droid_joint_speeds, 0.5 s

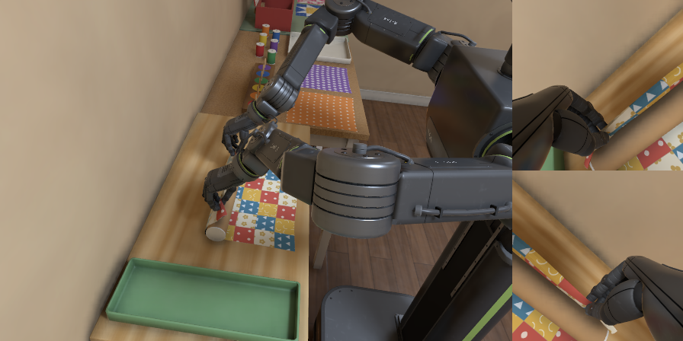R joints 106 31 -126 104 -127 53 -89, 567 -113 79, 0 0 -100, 100 0 0, 0, tips 12 34 104, 18 45 106, 3 46 105, -10 40 102, -23 42 92. L joints 101 28 -119 102 52 -59 93, 565 78 80, 1 0 -100, -100 -1 -1, 0, tips 13 -35 103, 18 -47 105, 3 -48 105, -10 -43 102, -23 -44 92. Torso joints 700. Base. Camera 444 664 661, 6 -77 -63, -99 -14 7

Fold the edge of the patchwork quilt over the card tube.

[-0.06, 0.03, -0.02, 0.13, -0.16, 0.06, 0.15, 1.00, -0.001, -0.007, 0.001, 0.001, 0.002, 0.000, 0.000, 0.002, 0.000, 0.000, 0.008, 0.000, -0.002, 0.006, 0.000, -0.05, 0.02, -0.04, 0.13, -0.15, -0.05, 0.16, 1.00, 0.000, 0.010, 0.004, 0.000, -0.007, 0.002, 0.000, -0.001, 0.000, 0.000, -0.007, 0.000, -0.001, -0.007, 0.000, 0.000, 0.000, 0.000, 0.000]
